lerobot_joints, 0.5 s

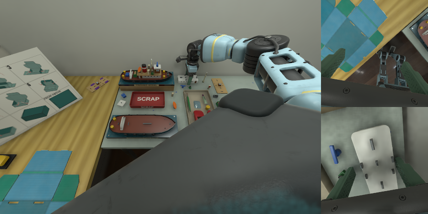R joints 112 54 -109 59 -80 71 -55, 569 -519 23, 0 0 -100, 85 -52 0, 79. L joints 12 137 35 107 137 -89 37, 399 297 402, 0 0 -100, 0 -100 0, 110. Torso joints 420. Base. Head -32 54. Camera 169 -39 517, 49 -31 -81, -54 -84 0
{"right_j1.pos": 111.8, "right_j2.pos": 54.1, "right_j3.pos": -109.1, "right_j4.pos": 58.6, "right_j5.pos": -80.1, "right_j6.pos": 70.6, "right_j7.pos": -55.4, "right_grip.pos": 71, "left_j1.pos": 12.1, "left_j2.pos": 136.6, "left_j3.pos": 35.5, "left_j4.pos": 107.3, "left_j5.pos": 137.3, "left_j6.pos": -88.8, "left_j7.pos": 37.3, "left_grip.pos": 100, "t1.pos": 419.5, "forward.pos": 0.0, "left.pos": 0.0, "turn_left.pos": 0.0, "pan.pos": -32.4, "tilt.pos": 54.4}

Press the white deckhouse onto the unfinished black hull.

{"right_j1.pos": 111.1, "right_j2.pos": 53.8, "right_j3.pos": -109.0, "right_j4.pos": 58.1, "right_j5.pos": -80.0, "right_j6.pos": 70.0, "right_j7.pos": -55.1, "right_grip.pos": 67, "left_j1.pos": 12.1, "left_j2.pos": 136.6, "left_j3.pos": 35.5, "left_j4.pos": 107.3, "left_j5.pos": 137.3, "left_j6.pos": -88.8, "left_j7.pos": 37.3, "left_grip.pos": 100, "t1.pos": 419.6, "forward.pos": -0.2, "left.pos": 0.0, "turn_left.pos": 0.0, "pan.pos": -32.4, "tilt.pos": 54.4}
